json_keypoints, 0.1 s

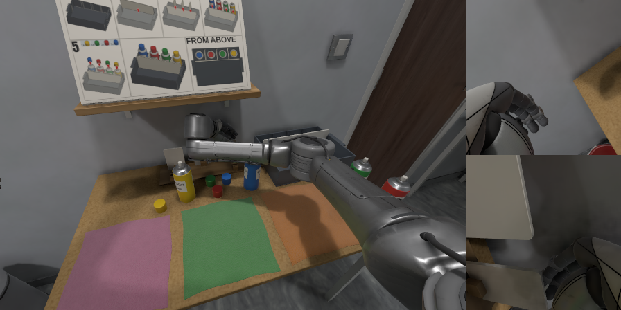R 768 -189 106, 0 -75 -67, 100 0 0, 27, tips 15 29 134, 25 72 135, 7 72 135, -11 72 131. L 488 398 248, -3 14 -99, -99 -15 1, 69, tips 12 -8 134, 25 -93 135, 6 -93 135, -11 -94 131. Base. Head -15 38. Camera 139 -20 544, 76 -21 -62, -26 -97 0
{"right": {"points": [767.4, -99.6, 185.7, 743.9, -189.1, 105.8, 791.1, -189.0, 105.8], "thumb": [15.0, 28.9, 133.9], "index": [25.0, 72.3, 135.3], "middle": [6.6, 72.4, 135.1], "ring": [-11.1, 72.1, 131.4]}, "left": {"points": [491.7, 381.7, 367.2, 444.5, 391.5, 248.7, 532.4, 404.7, 248.1], "thumb": [11.6, -8.2, 134.0], "index": [24.6, -93.1, 135.0], "middle": [6.3, -93.5, 135.3], "ring": [-11.2, -93.7, 131.1]}, "base": [0.0, 0.0, 0.000], "head": [-0.262, 0.663]}

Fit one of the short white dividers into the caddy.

{"right": {"points": [767.3, -89.0, 184.6, 748.7, -178.5, 104.7, 786.6, -178.4, 104.7], "thumb": [15.5, 34.0, 132.9], "index": [24.5, 68.9, 134.8], "middle": [6.6, 70.5, 134.6], "ring": [-11.1, 71.1, 131.4]}, "left": {"points": [491.7, 381.6, 367.2, 444.4, 391.3, 248.7, 532.6, 404.5, 248.1], "thumb": [11.9, -7.7, 134.0], "index": [24.6, -93.0, 135.0], "middle": [6.3, -93.0, 135.4], "ring": [-11.1, -93.6, 131.1]}, "base": [-0.1, 0.0, 0.000]}
